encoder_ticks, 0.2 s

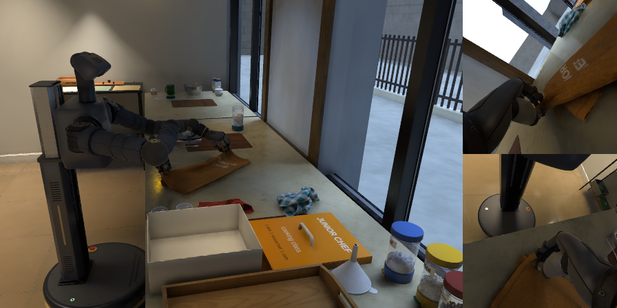R joints 88 34 -90 119 104 -77 -51, 362 -67 51, 21 -22 -95, -67 68 -30, 0, tips 16 40 123, 21 56 125, 4 53 125, -12 49 122, -28 51 109. L joints 45 45 -46 100 37 -43 7, 667 197 47, 51 1 -86, -72 56 -42, 2, tips 15 -40 123, 22 -57 125, 4 -57 125, -13 -52 122, -28 -55 109. Torso joints 558. Base. Camera 466 -1576 707, 12 93 -35, 99 -13 1
3051,2433,1024,3400,3227,1167,1464,0,16,40,123,21,56,125,4,53,125,-12,49,122,-28,51,109,2563,2555,1529,3181,2470,1563,2131,2,15,-40,123,22,-57,125,4,-57,125,-13,-52,122,-28,-55,109,558,0,0,2048

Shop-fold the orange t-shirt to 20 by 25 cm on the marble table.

3047,2419,1014,3405,3208,1174,1482,0,17,51,119,20,49,123,4,49,123,-12,49,122,-28,51,109,2550,2563,1532,3187,2467,1574,2134,0,16,-49,119,21,-51,123,4,-55,123,-13,-52,122,-28,-55,109,558,0,0,2048
